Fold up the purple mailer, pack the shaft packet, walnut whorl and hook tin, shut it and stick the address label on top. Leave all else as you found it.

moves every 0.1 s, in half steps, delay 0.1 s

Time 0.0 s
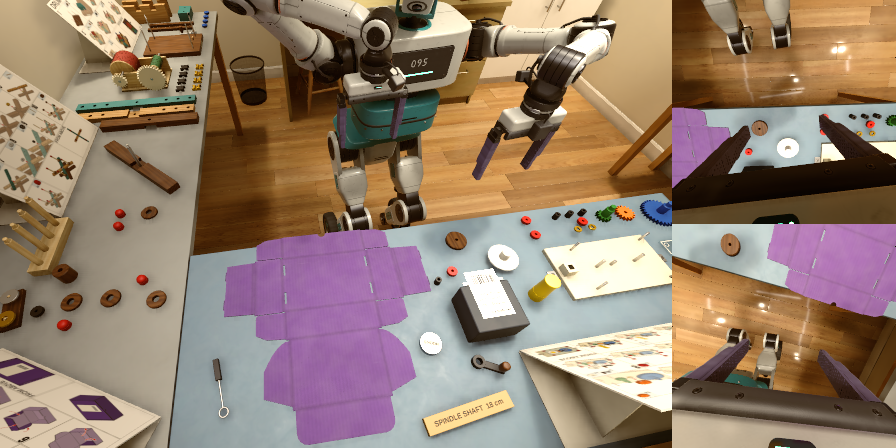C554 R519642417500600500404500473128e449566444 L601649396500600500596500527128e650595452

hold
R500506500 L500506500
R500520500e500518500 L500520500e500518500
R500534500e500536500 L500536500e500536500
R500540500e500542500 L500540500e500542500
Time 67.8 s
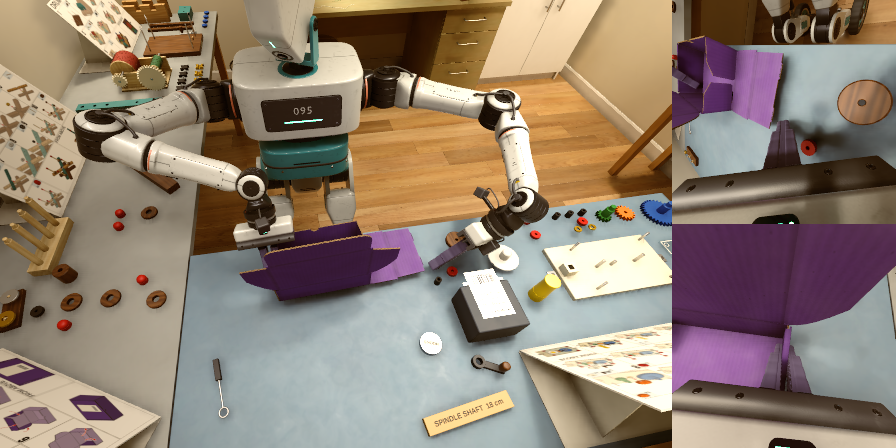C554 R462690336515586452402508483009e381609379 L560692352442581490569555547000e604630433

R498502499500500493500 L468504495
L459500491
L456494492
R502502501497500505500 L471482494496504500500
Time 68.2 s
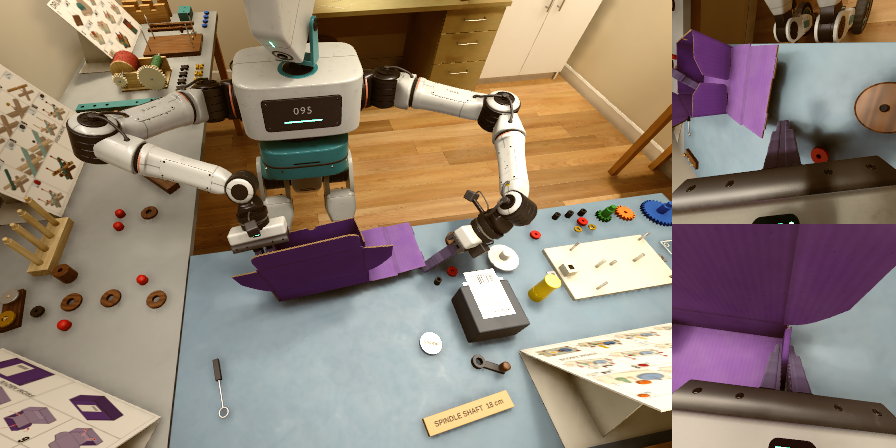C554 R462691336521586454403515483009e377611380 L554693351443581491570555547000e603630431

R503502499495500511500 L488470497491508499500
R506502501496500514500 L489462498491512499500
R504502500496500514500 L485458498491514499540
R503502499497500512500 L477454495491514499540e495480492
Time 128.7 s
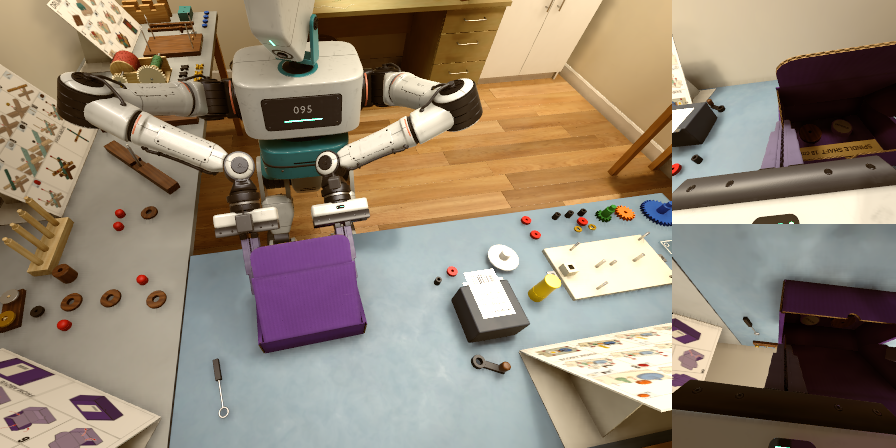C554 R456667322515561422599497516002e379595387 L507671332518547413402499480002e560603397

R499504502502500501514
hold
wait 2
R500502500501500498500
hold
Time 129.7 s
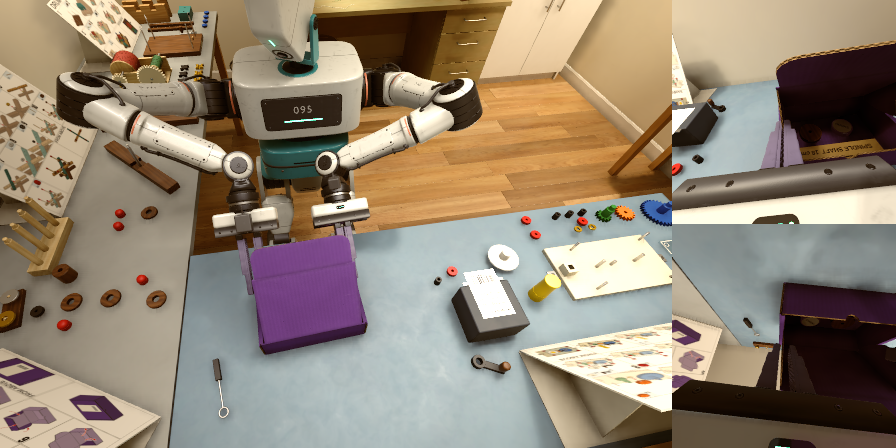C554 R456667322515562423599496516016e378595388 L507671332518547414402500479002e560603397

R492474533
R492470535
R479468527
R447468503502498501500
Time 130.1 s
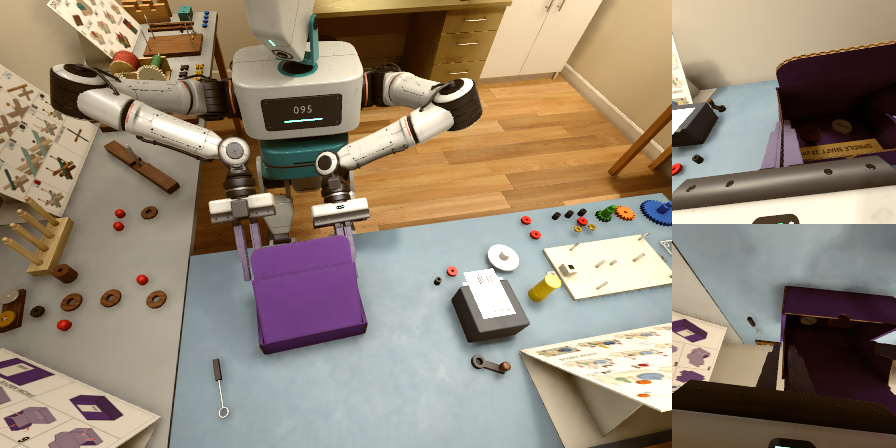C554 R454661329515561422599496516016e375592392 L507671332518547414402500479002e560603397

R432460482504490509500e420528550
R454446472510472522500
R481432470513458532500
R495424469514450534500
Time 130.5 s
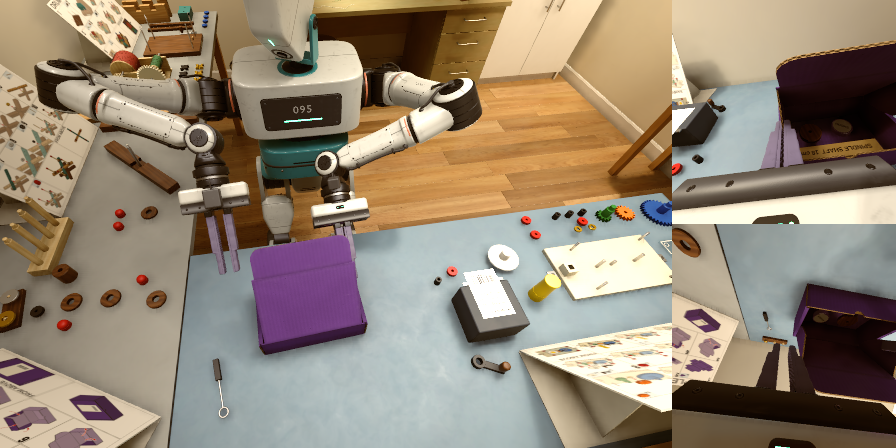C554 R442652327518566427596503526016e361595402 L507671332518547414402500479002e560602397

R504422467512444533500
R514422466511442532540e530492474
R544436471511432532540e557494448
R579454474511422532540
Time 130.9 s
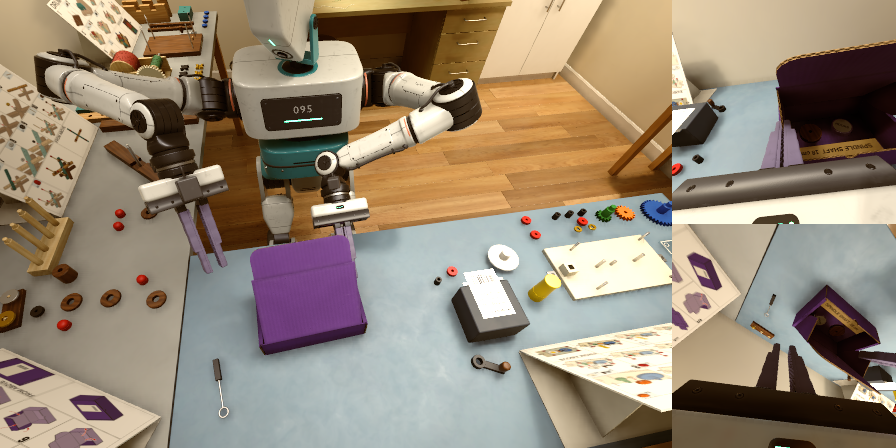C554 R443634320527578443575521563016e364592401 L507671332518547414402500479002e560603397

R608478484508416529540
R621502501505412522540
R617520513502420515540
R607532516501430510523
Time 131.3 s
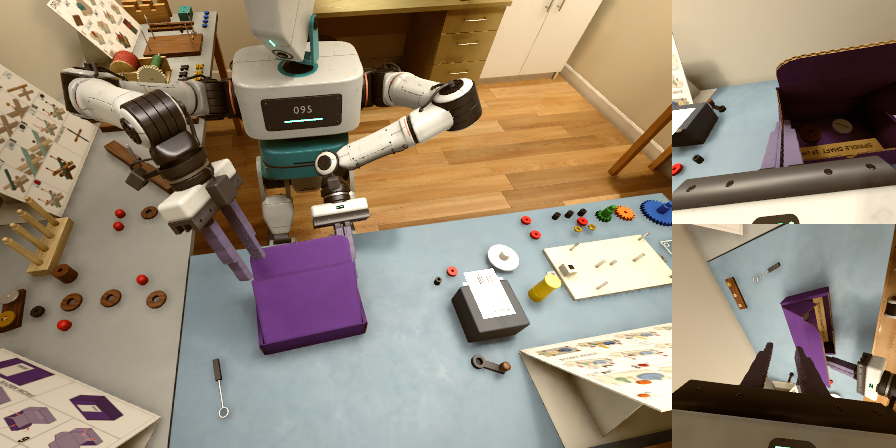C554 R465629317537588471517525595052e387591385 L507671332518547414402500479002e560603397

R582534515500454504500
R554530512
R524526515500498500500
R504526521503500499500
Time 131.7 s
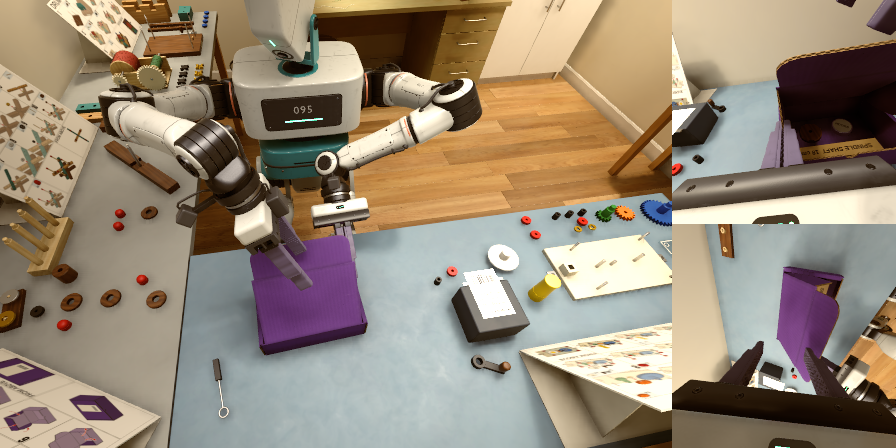C554 R484635320541590485482524595075e402596378 L507671332519547414402500479002e560602397

R495530523505500499500e477502503
R494540525508500502500
R495550520510500504500
R497558512510500504500
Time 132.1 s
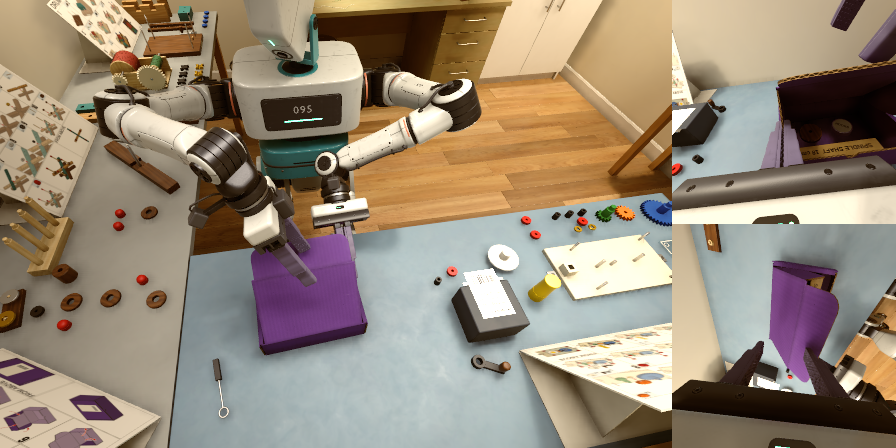C554 R484641325541591488482521596074e399597378 L507671332519546413402500479002e560603397

R499554502508500502500
R500546493506500501500
R500530493
R500512500 L500500500503500499510
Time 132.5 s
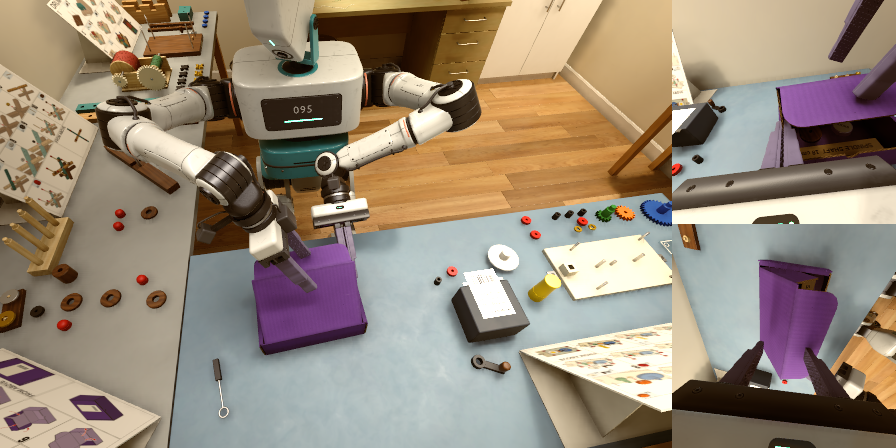C554 R484651326540591494481514597074e399601376 L507671332519546413402500479002e560603397

R499496506501500503500 L500500500
R497484505503500502500 L500500500502500501514
R498486503
R499494502
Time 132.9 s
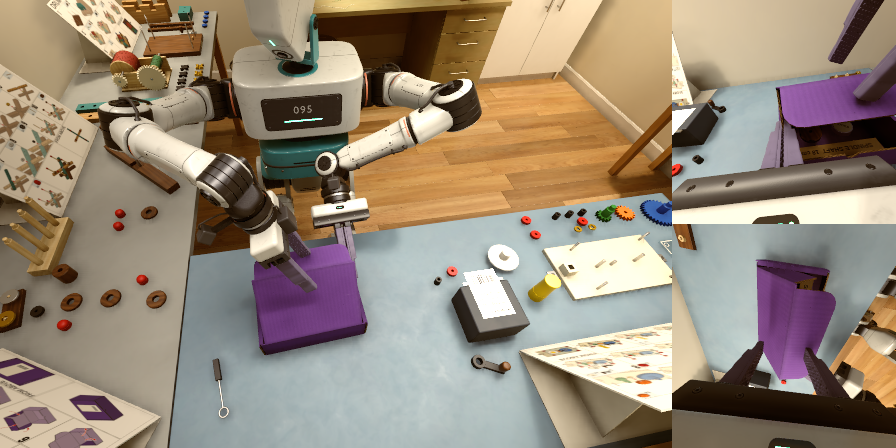C554 R484650327539592496481512597075e400601376 L507671332518546413402500479005e560603397

hold
hold
L502498504
L502496508
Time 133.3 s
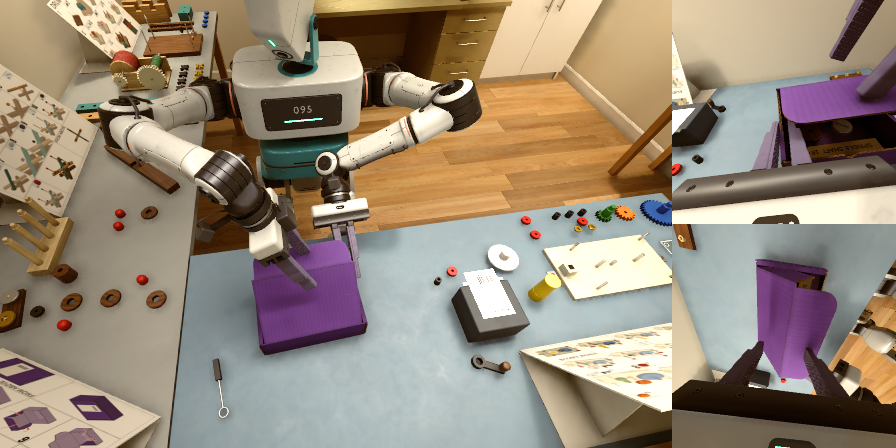C554 R484649327539592496481512598075e400600376 L507671332518547414402500479016e560603397

L500492519
L495484532
L492478540
L494480541
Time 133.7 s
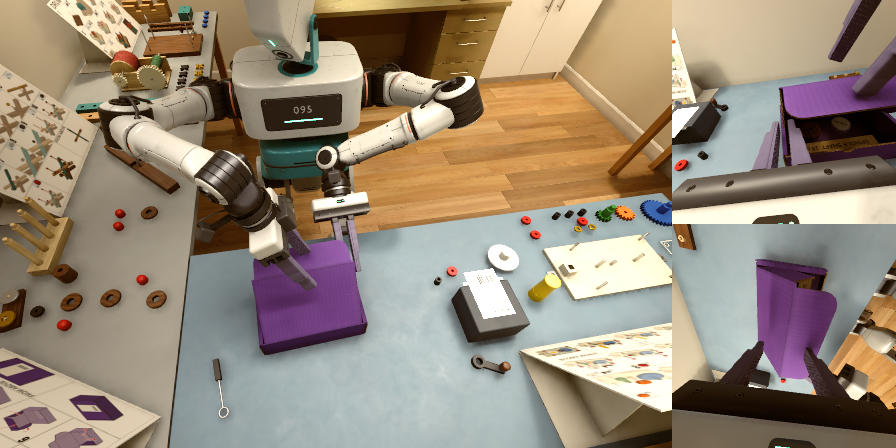C554 R484649327539592496481512598075e400600376 L507668337518547414402500479016e561601398

L522486530e525484517
L564494514e561488538
L573504477511506509500e602502560
L555510433522516521500e611516572
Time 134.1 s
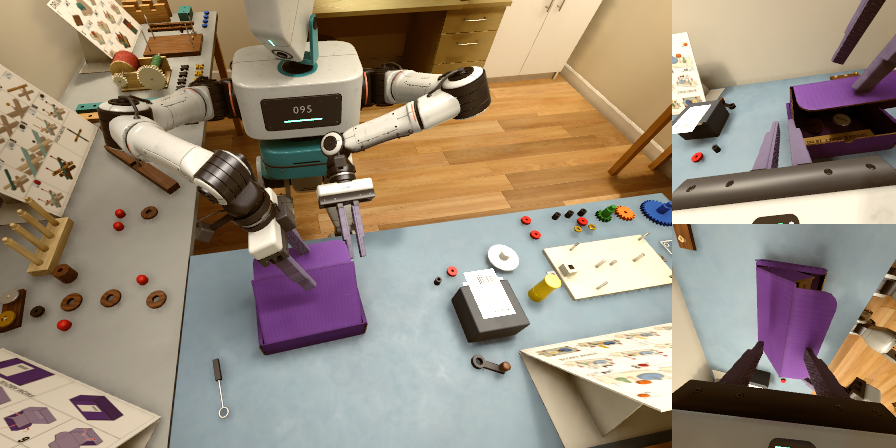C554 R483649327539592496481512598075e400600376 L513665343518547414402500479016e567598403

R501502498 L540510405529522529500e589522566
L529510391532524531500
L517512391531522530500
L505514395528520531500e495538474
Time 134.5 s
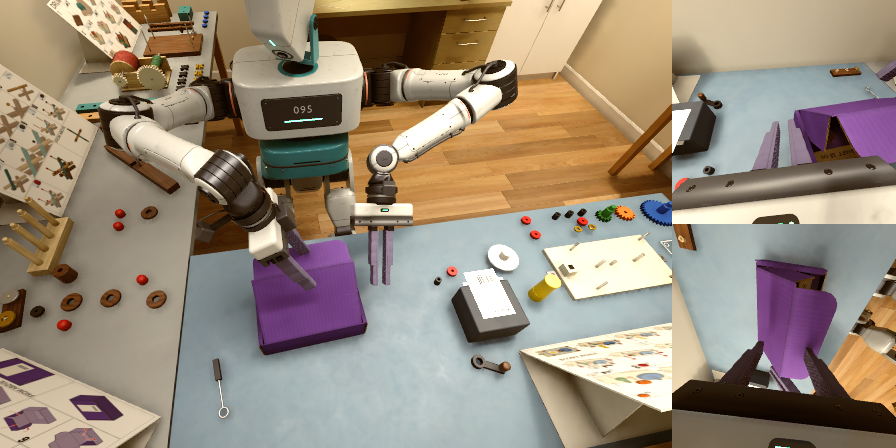C554 R483649327539592496481512598075e400600376 L523668324496565425402484491016e585602415

L482522407528520531540e476558448
L451536423529520529540e453568431
L430544438528520527540
L423544453526518523540
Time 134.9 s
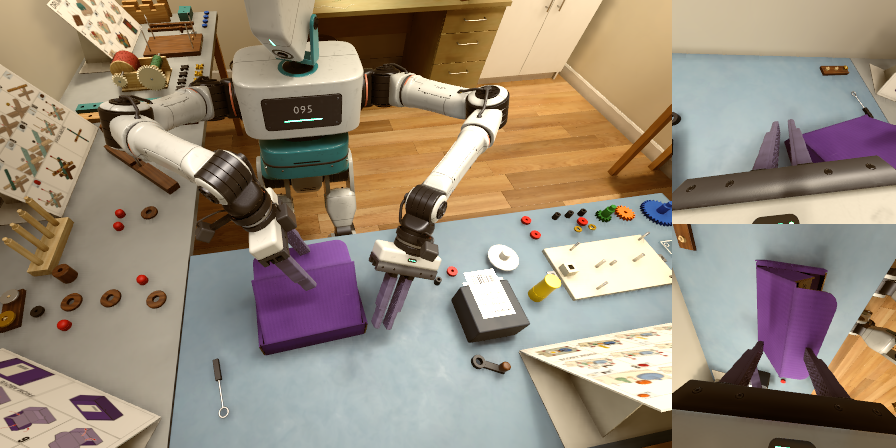C554 R483649327539592496481512598075e400600376 L519673304470577443407463499016e580614405

L424542463525516520540
L423542484517510515527
L423540507
R500510504497500501500 L444526519
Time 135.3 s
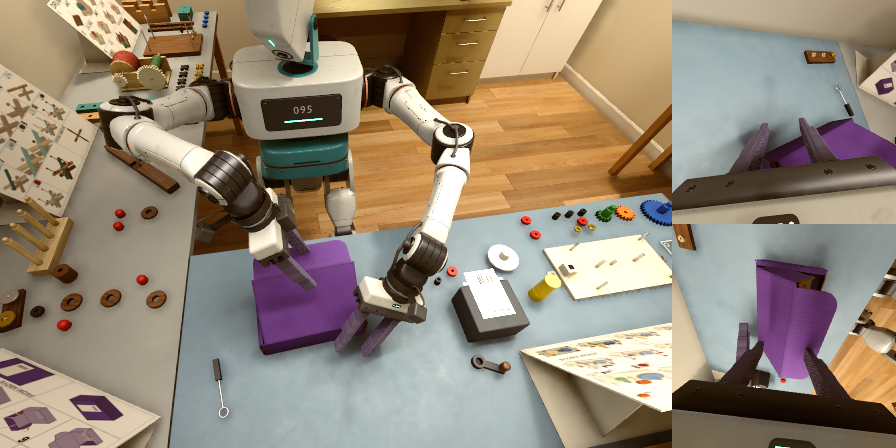C554 R483649327539592496481512598075e400600376 L503682296453580462414449502056e562626392

R499524509496500500500 L472514523
R500540507498500499500 L492506516
R501552503504500500500 L496504510
R500554496
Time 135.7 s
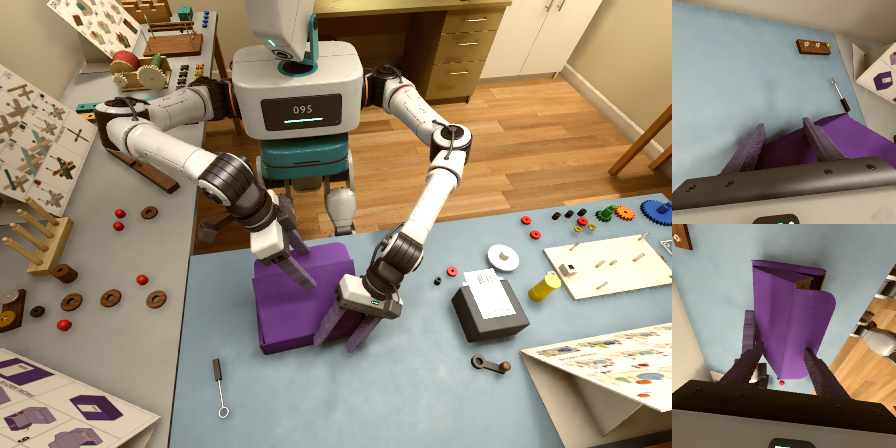C554 R483653329539592495481513597075e397602376 L496685300453579461414449502070e563626392

R501552491502500501500
R503544488498500499500
R502532485492500498500
R501530491488502497500
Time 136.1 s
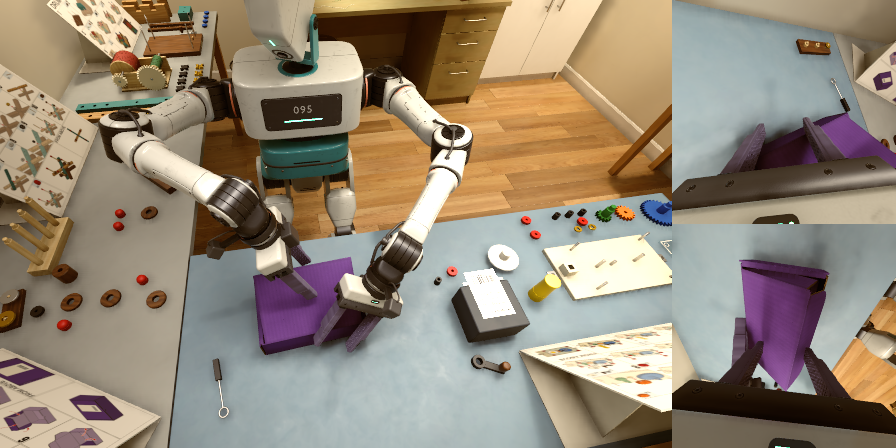C554 R483663328539592498481510598075e398607374 L496685300453579461414449501070e563626392

R499534497485502498500e475498506
R500536504487500499500
R499536506489500498500
R498526503
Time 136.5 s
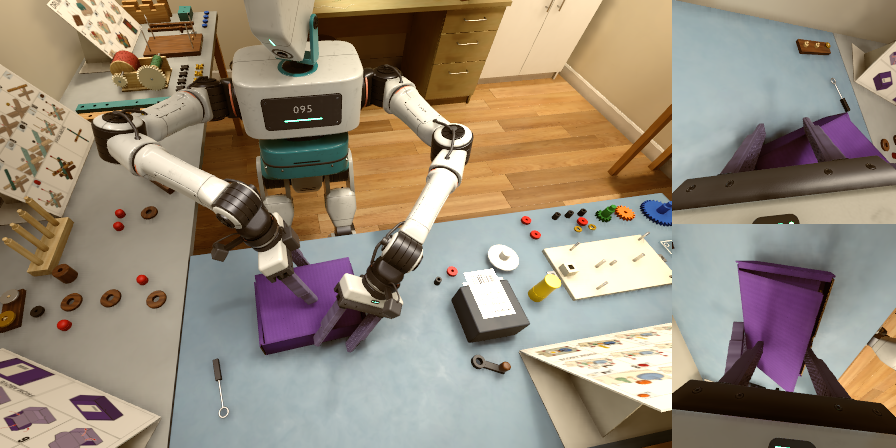C554 R483670328540591491481518597075e393607375 L496685300453579461414449502070e563626392

R500512500
hold
hold
R496504514502500501521
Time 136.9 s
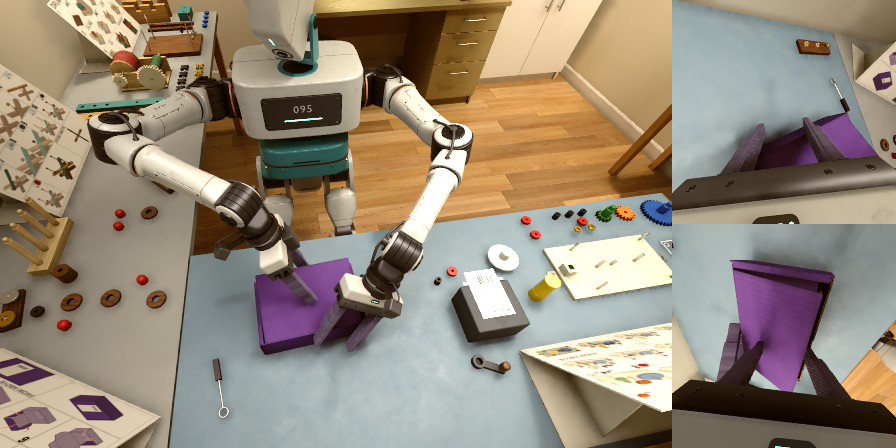C554 R483673329541591488481521596076e391608376 L496685300452579461414449501070e563626392

R494500529 L499502502501502498470
R492500535 L509476489496504495500
R493506531 L520446479487510490500
R496514521 L535426489476518478500
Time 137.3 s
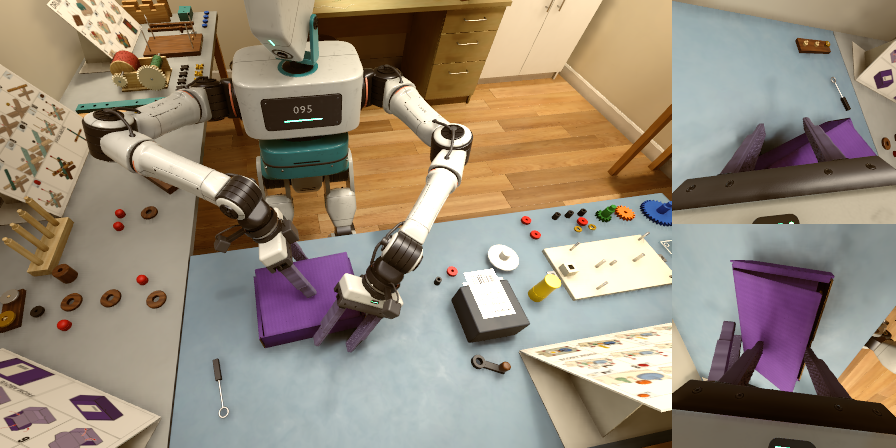C554 R482672334540591488481521596076e388607377 L496684299453579461413450503070e562625392

R499518513 L554420507465526465500
R499528513 L572444539461530457500
R498532508 L582480569463530456500
R500530504 L586500585467528454500
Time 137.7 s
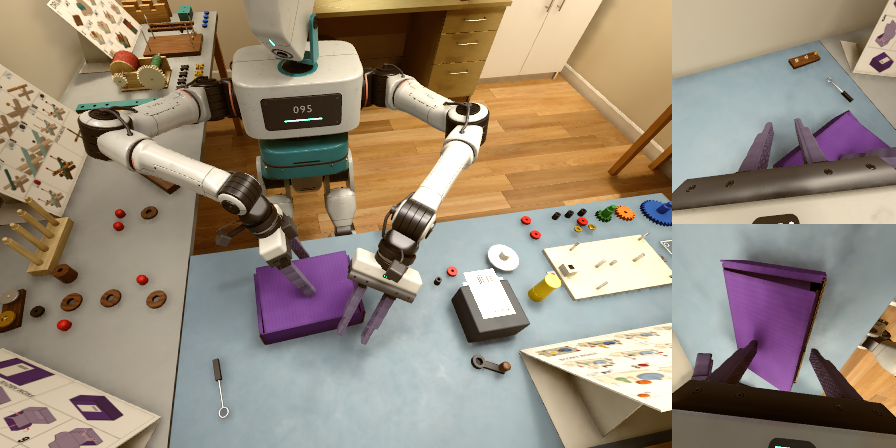C554 R481676337540591487482522596097e386607377 L508668302464578449407477529040e572614399

R501526503 L589506592469528451500
R499522502 L592510591472528450500e576486594
R500516500 L598512586475528449500e568498596
L609510571479528447500e561512596
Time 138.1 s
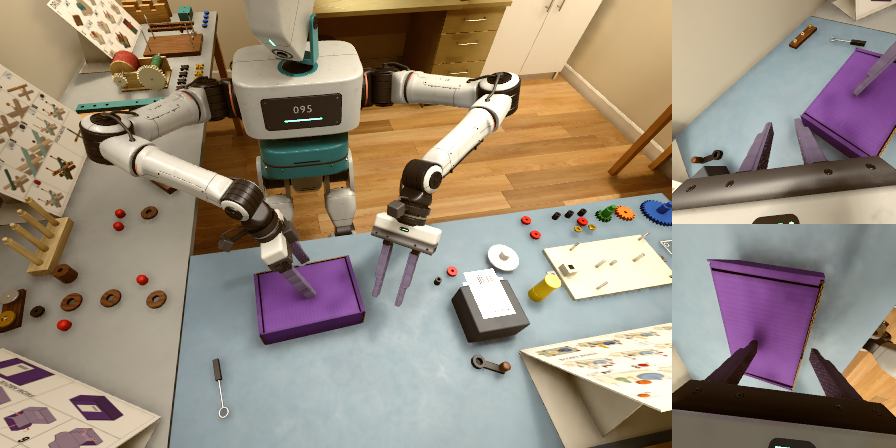C554 R481680338541590487482522596097e386609377 L528669321480574435415521549040e592609419

L617508558481526444500e554524596
L621508551483522443500e547536596
Re505498499 L622508549484522441500e542556601
L625510548485520440500
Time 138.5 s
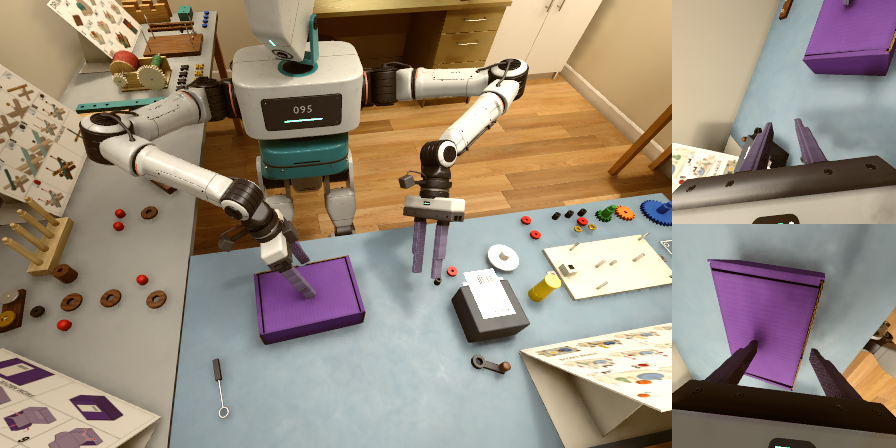C554 R481680338541590486482523596097e386609377 L552670336496566425444560557040e605614441

L621510548489518442500
L596506538494514452500
L570504527496508465500
R499512502504500500500 L537504513498504480500
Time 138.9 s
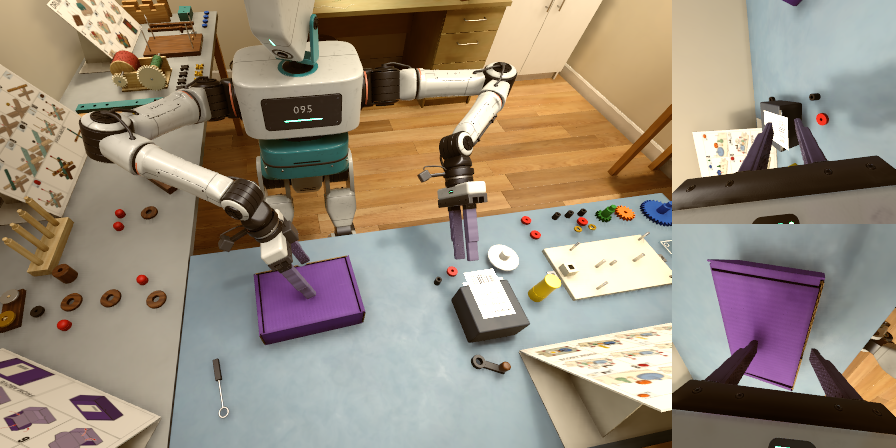C554 R481680338541590486482523596097e386608377 L577671346510557419483582555040e610628464

hold
L501502498
hold
hold
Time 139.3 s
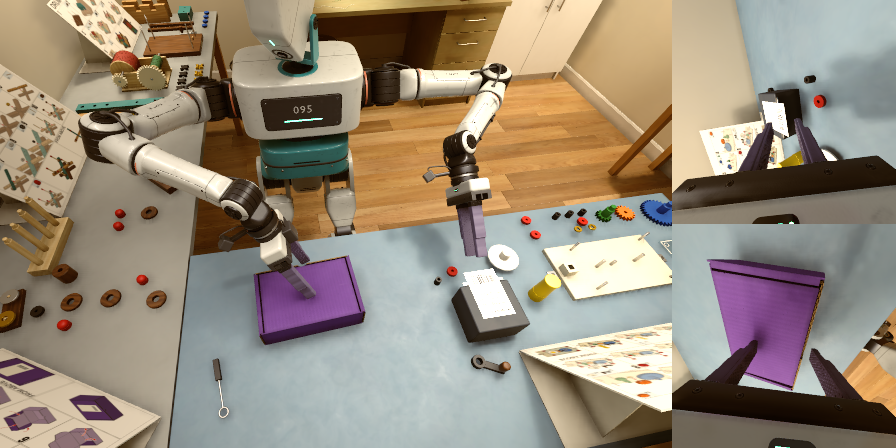C554 R481680338541590486482523596097e386608377 L582671348514555418491583555040e610631468

L501500498
R497496501505500503500 L502504492
R492468498509500505500 L504512479
R473448483509498508460 L504516470502500501500
R442452465507498507460 L506512471
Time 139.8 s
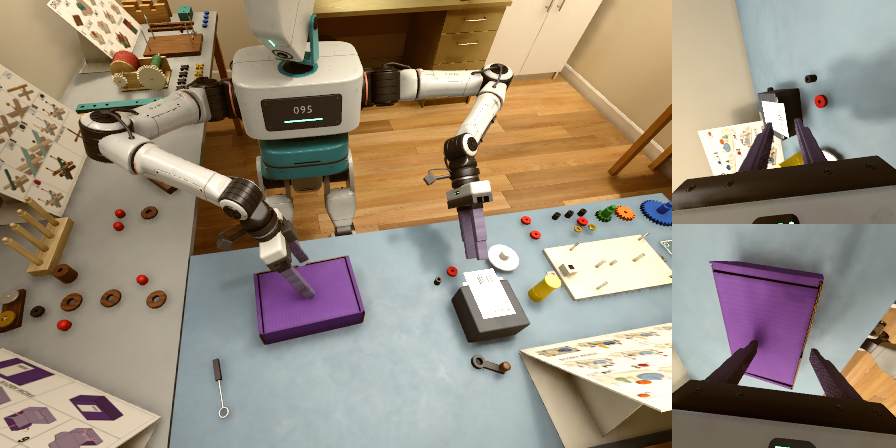C554 R481677338540591489482520596097e386607377 L582673345514555418491583555040e610630466

R417464452507500507460 L505508473
R404472446507500507460 L503504472
R413478451506498506472 L503500476500500500467
R434486462504498505500 L503500483
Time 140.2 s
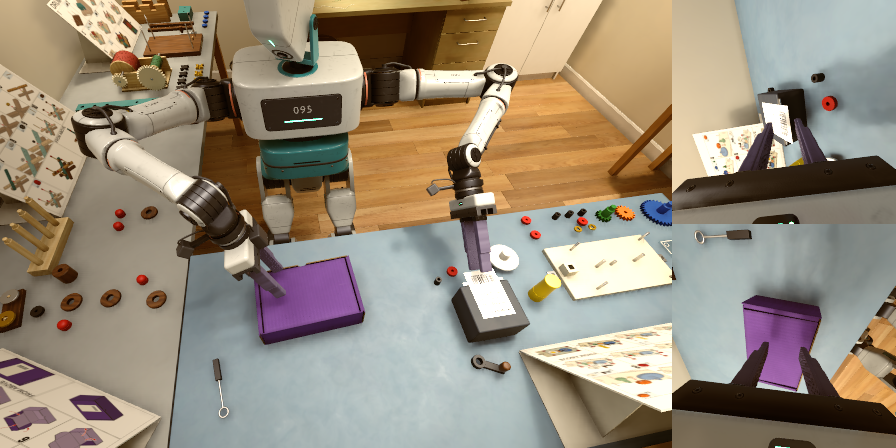C554 R464668328535594494480513597057e382607379 L583675339513556418490583555040e610627459

R460490478502500504500e502494501 L504500490500500500460
R483496490
hold
L499504502
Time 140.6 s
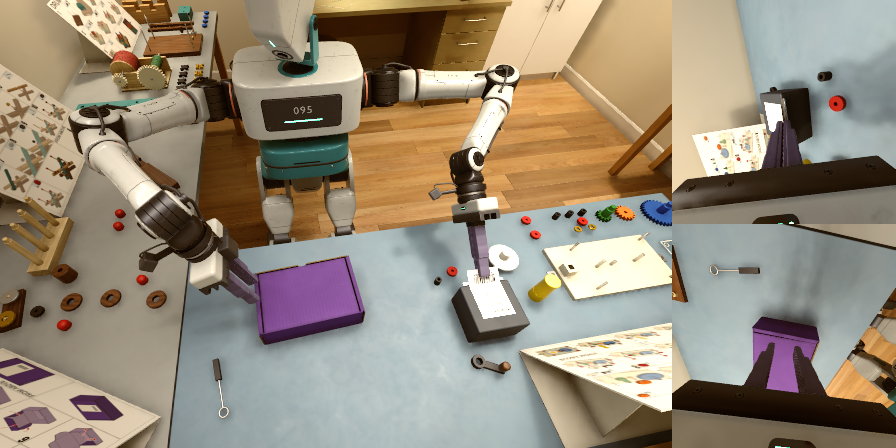C554 R454666323533594497479511597035e381607380 L584674336514556418491583555000e610626457

L499500502
L499492502
L499474506
L497452512
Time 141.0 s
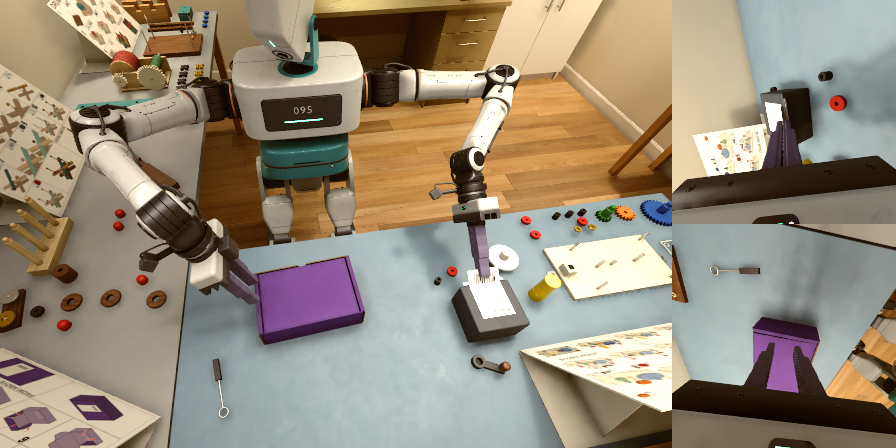C554 R454666322533594497479511597035e381607380 L584674336514556418491583555000e610626457

L494438517
L490432520
L466440517
L430458511
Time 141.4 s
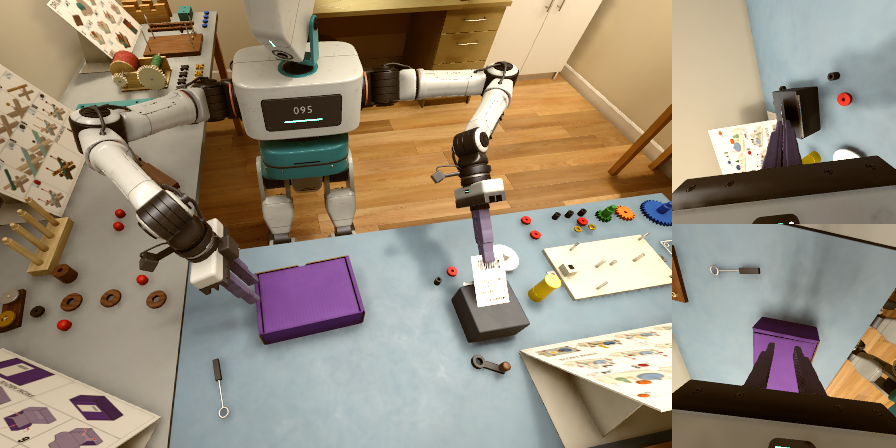C554 R454666322533594497479511597035e381607380 L583661340513556418490583555000e610626461

L399478504500498500500
L382488501e475438414
L376492499500498500500
L374492498
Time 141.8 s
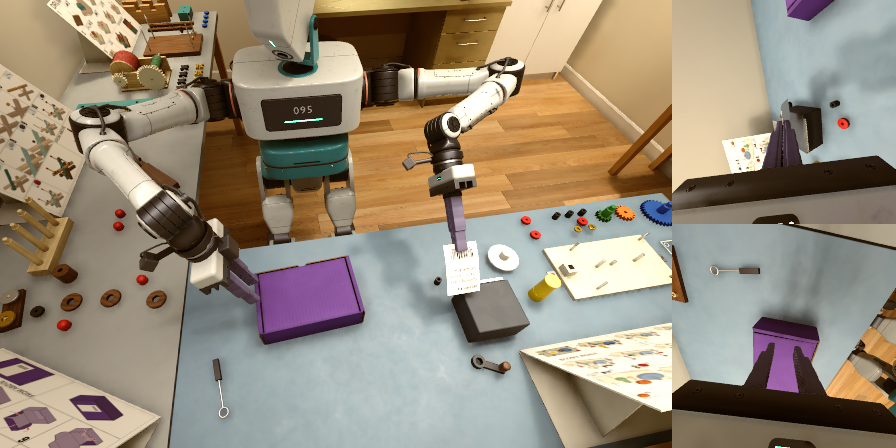C554 R454666322533595497479511597035e381607380 L562655341514556419490583555000e607616448

L373496497500498500500
L374496495e415440390
L374498491e399446396
L377500483500500500500e391462403
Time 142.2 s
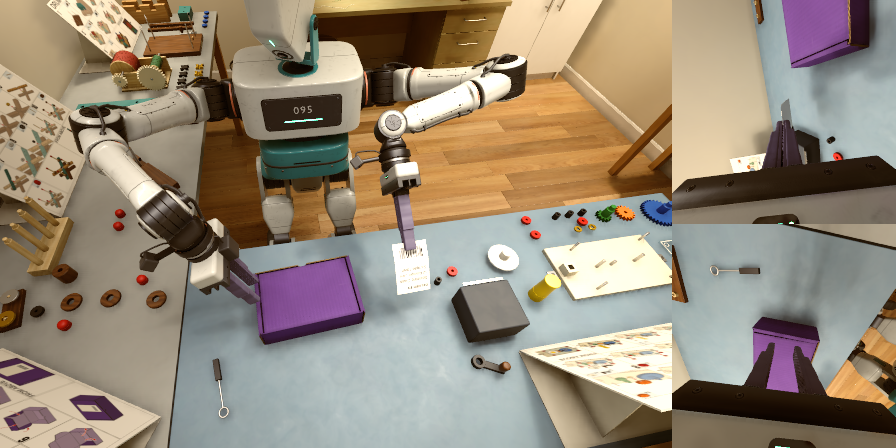C554 R454666322532595497479511597035e381607380 L534653341516556419489583555000e592603424

L377506479500498500500e384476410
L375506478e381486422
L374504477e380494436
L376504476500500500500e379500449
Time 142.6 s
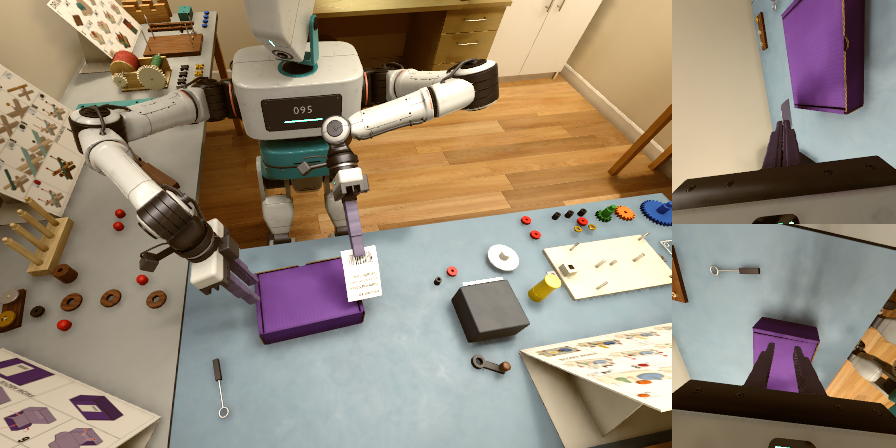C554 R454666322532595497479511597035e381607380 L506654337518556419488583555000e566596404

L390506480
L416504484
L450500490499500502500
L479500496
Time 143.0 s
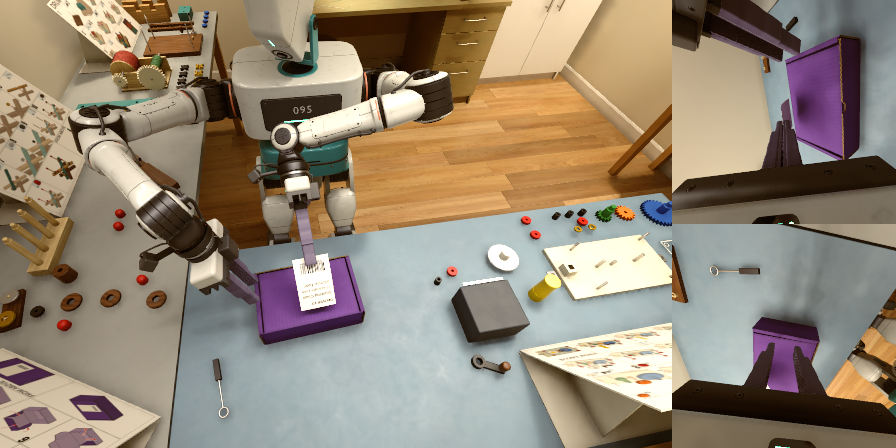C554 R454666322533594497479511597035e381607380 L483655332518556419488583555000e542597395

hold
hold
hold
hold
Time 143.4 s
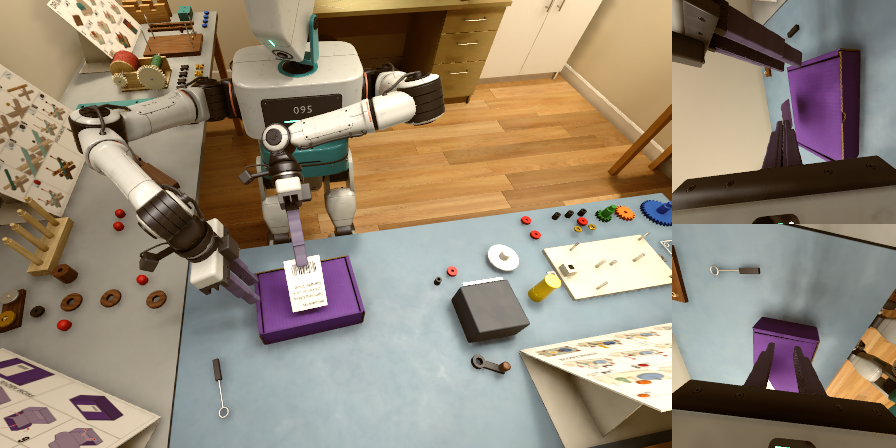C554 R454666322533594497479511597035e381607380 L480655332518556419488583555000e540597395

L501516498
L504530498
L503536499
R507502500502500501500 L499532502
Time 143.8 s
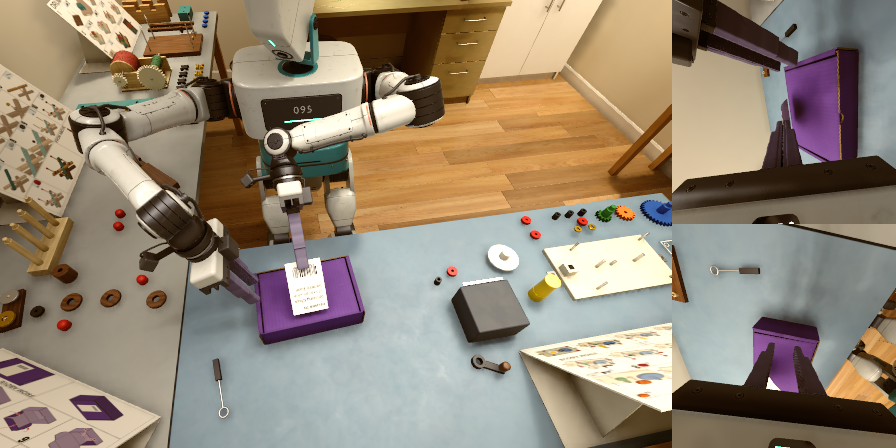C554 R454666322533594497479511597035e381607380 L480658332518556419488583555000e540599394

R548508499503500502500 L498534508
R594516496506500501500 L497536512
R615520495508500502500 L500538516
R614522494508500502500 L497538517
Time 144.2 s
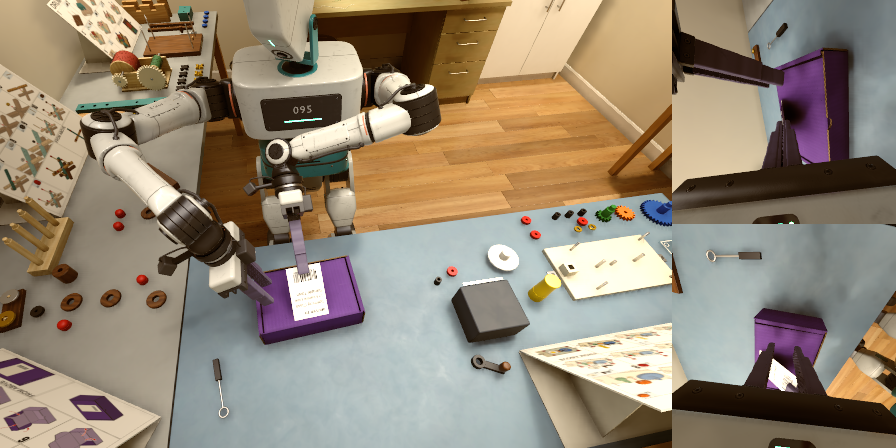C554 R464668322532595500478508597035e390608376 L480666333518556419488583555000e538603392

R584530497 L495534516
R549540497501500498500 L496528514
R518536497 L498516508
R505528499500500500500 L498504503500500500516
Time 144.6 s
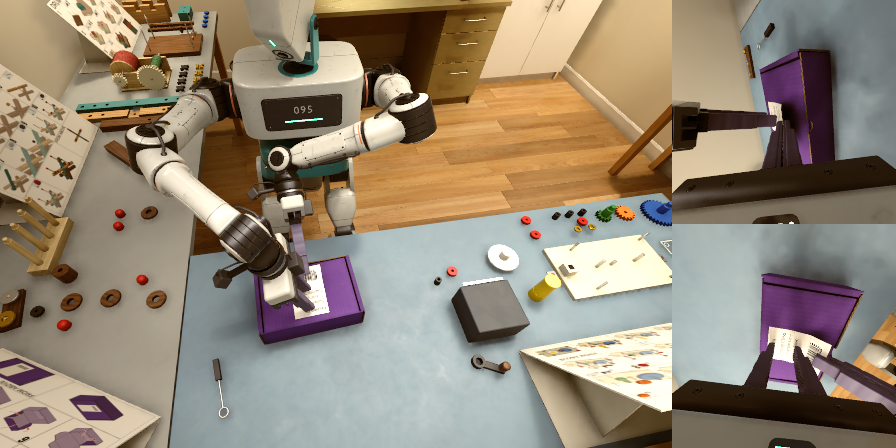C554 R483674321531595504478503598035e409612371 L479673336518556419488583555000e536606391

R500516500
hold
hold
L499498502
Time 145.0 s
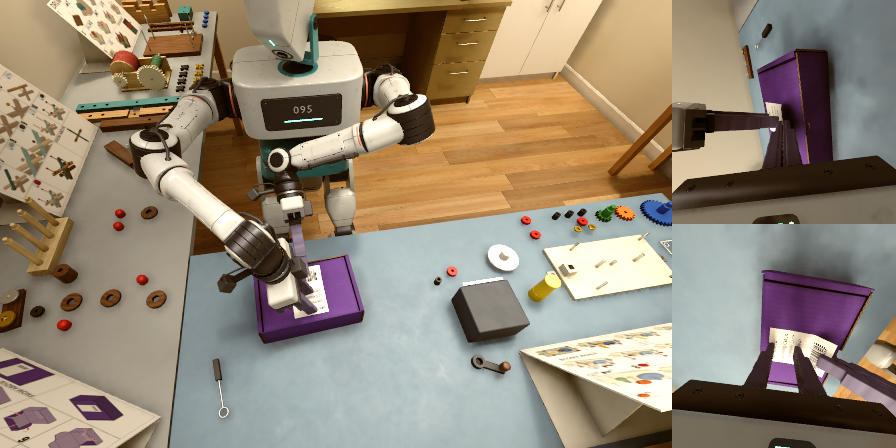C554 R484677321531595504478502598035e409613371 L479674337518556419488583555003e536607390

R501514498
hold
L500498500
L501496503
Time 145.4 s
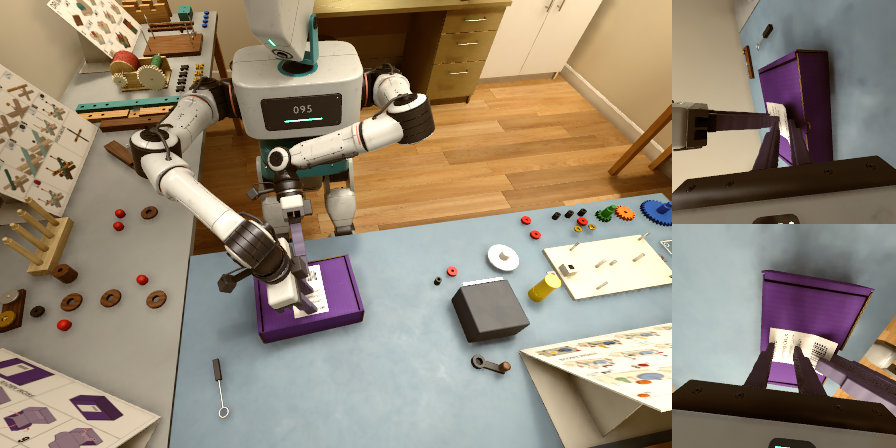C554 R484677321531595504478502598035e409613371 L479674337518556419488583554016e536607390

L498496511
L495496520
L493494526
L501494529
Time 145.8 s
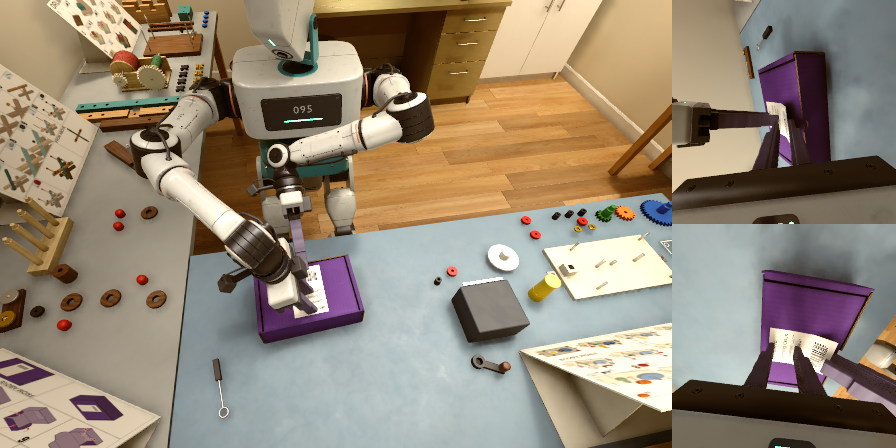C554 R484677321531595505478502598035e410613371 L478673340518556419488583555016e535606391

L537488527511500502500
R501510498 L578480522521500504524
R501498498 L599474514525500506500e624472538
R499484502 L604468507526500507500
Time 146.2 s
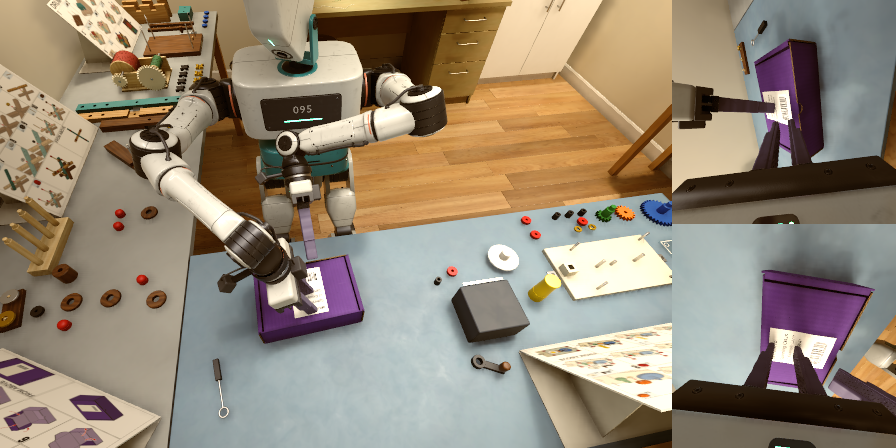C554 R484677321531595505478502598035e410613371 L487670346517562423487578561016e546603393

R494478522502500501500e484478507 L604460503527500505500
R489486545504500500500e470476507 L604456498527498505500
R487498555504500500500 L604456495526498507500
R488504551 L599458495525500506500
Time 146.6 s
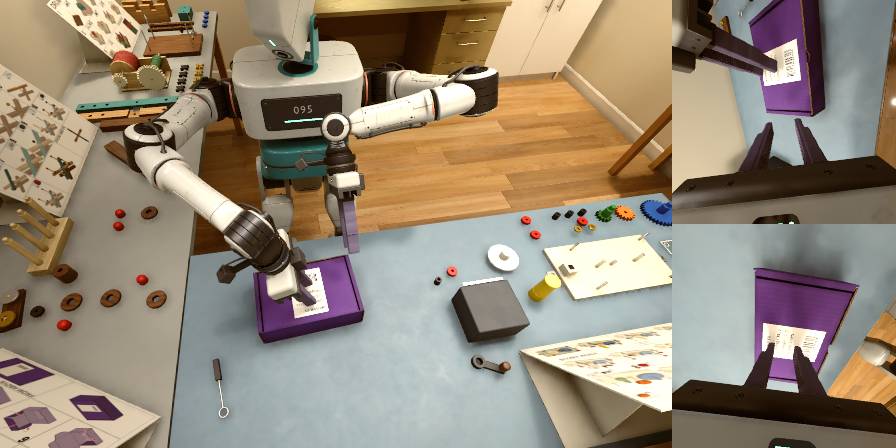C554 R483674326530595506478501598035e406610372 L510661347514577438483564575040e573599406

R492512533 L580466495520500503500
R496518514 L556476497515500502500
R498522503 L530488497
R499518502
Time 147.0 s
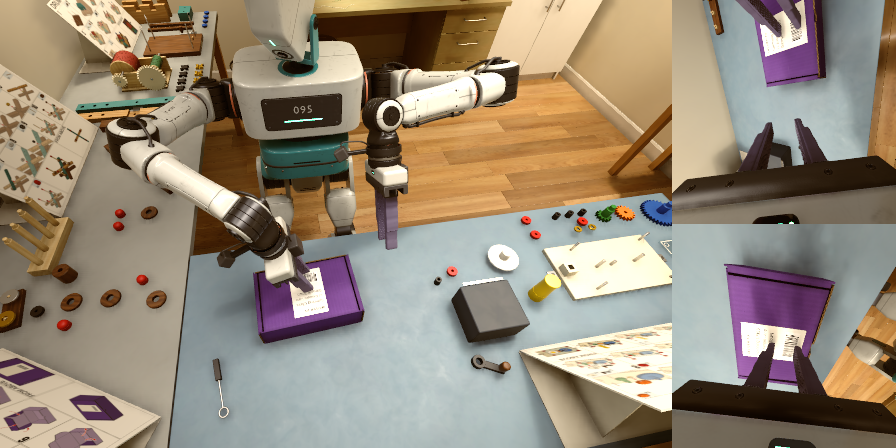C554 R481676334530595506478500598035e400609373 L527654346510586450481551584040e586601416

R500510500 L500500500
R497504501
R488474497
R473442495
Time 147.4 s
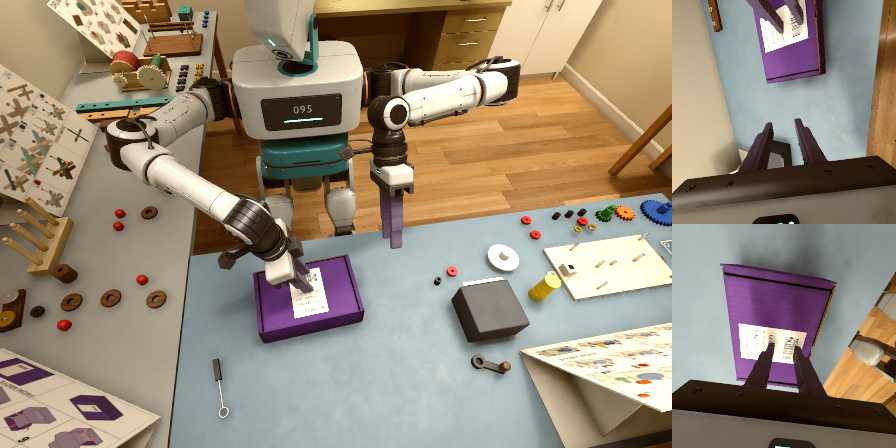C554 R481677334530595506478500598035e399610373 L528653346510586451481550584040e586601417

R443434489
R414448483
R400458479
R399460478e449490523
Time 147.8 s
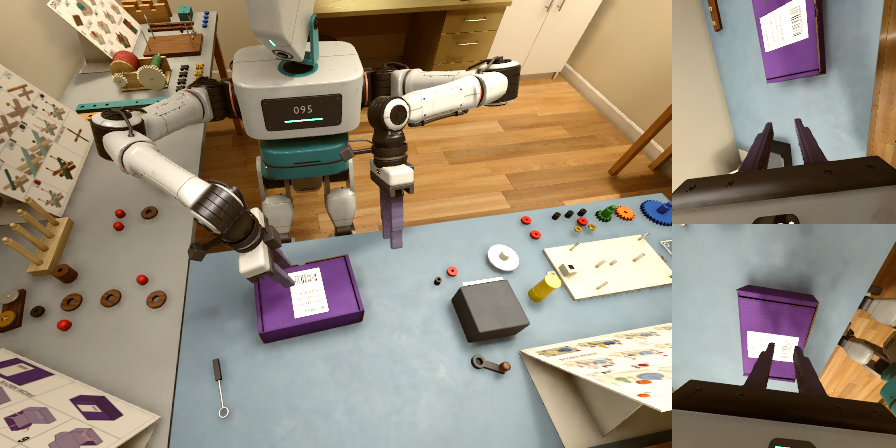C554 R469665332530595507478500598035e392606376 L529653346510586451481550584040e586601417

R398460480e453490523
R399464481e460494520
R419472483
R445480487
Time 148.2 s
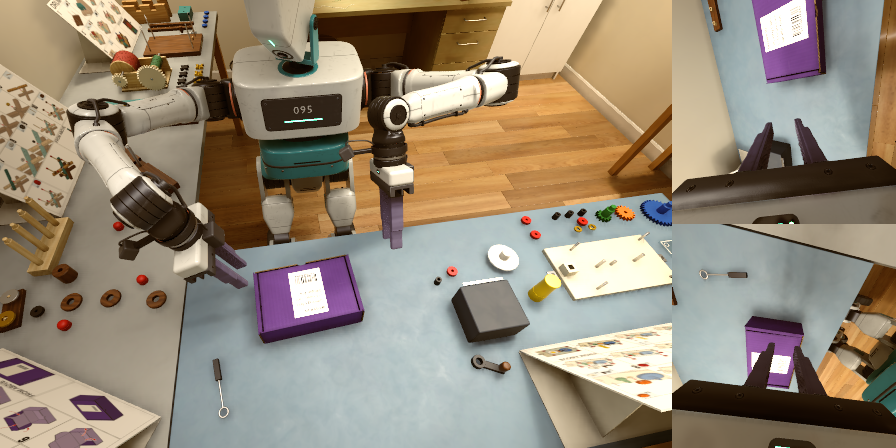C554 R446656327530595507478500598035e380604381 L528653346510586451481550584040e586602417

R471488494
hold
hold
hold
